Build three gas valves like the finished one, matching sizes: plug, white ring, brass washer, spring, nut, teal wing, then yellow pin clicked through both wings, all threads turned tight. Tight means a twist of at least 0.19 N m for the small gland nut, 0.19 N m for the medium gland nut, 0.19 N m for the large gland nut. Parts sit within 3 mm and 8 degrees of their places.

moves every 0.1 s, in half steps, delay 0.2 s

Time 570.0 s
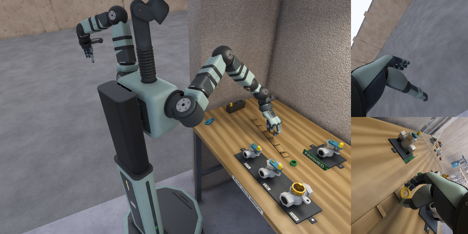C536 R608693473500600501547500412029t512518604i520559605m505560605r492534550e544595484 L362624587498600502541502409081t513510603i518411604m503411605r489410602e428557532

R499496494
R497484478500498500500
R495470456500494500500
R494462424500490500500
R492460398500486500500
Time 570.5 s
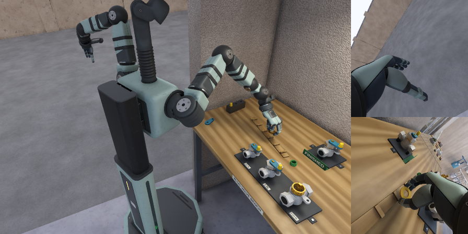C536 R608690469500600500549500413029t512518604i520559605m505560605r492535549e543591482 L362624587498600502541502409081t513510603i518411604m503411605r489410602e428557532

R492462384502486500500
R489466382502486500500t501506499
R489468380500484500500t501507499m500497500r500501499
R489468382500484500500i499497499m500496499
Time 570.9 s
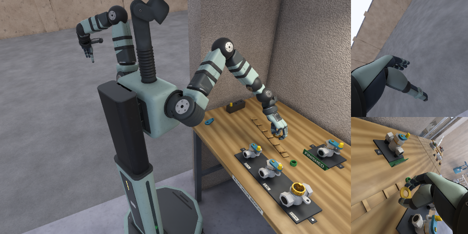C536 R607682449501600501556501417029t512518604i520559605m505560605r492535549e543581473 L362624587498600502541502409081t513510603i518411604m503411605r489410602e428557532

R491470382500484500500r500501498
R489472382500484500500t500508499i499495500m500495499e515468431
R489474380500484498500e516470423
R489476380502484498500e514472411
